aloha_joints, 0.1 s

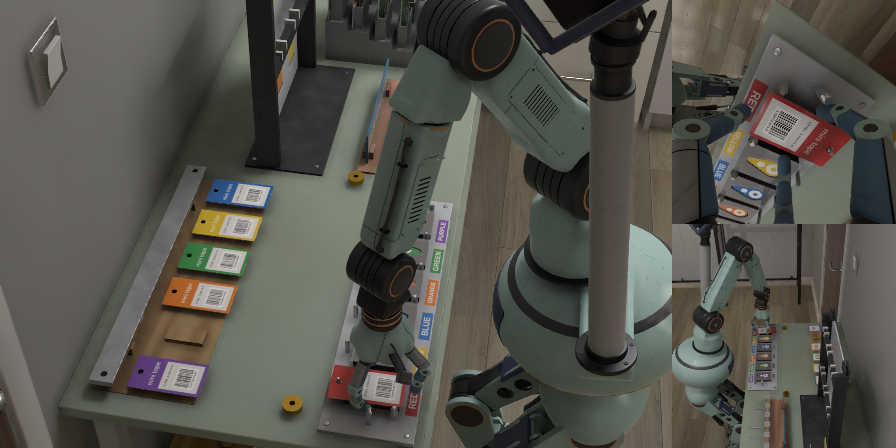R joints -45 23 132 -14 21 58, 217 256 842, -4 0 -100, 100 0 -4, 83, tips 0 -50 147, 43 24 147, -43 25 147. Torso joints 255. Base. Camera 87 1254 2121, 15 -71 -68, -98 -20 0
[-0.790, 0.397, 2.303, -0.242, 0.371, 1.011, 0.58, 0.000, -0.050, 0.147, 0.043, 0.024, 0.147, -0.043, 0.025, 0.147, 0.255, 0.000, 0.000, 0.000]

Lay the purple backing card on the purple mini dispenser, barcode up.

[-0.790, 0.394, 2.303, -0.240, 0.374, 1.009, 0.60, 0.000, -0.051, 0.147, 0.044, 0.025, 0.147, -0.044, 0.026, 0.147, 0.255, 0.000, 0.000, 0.000]
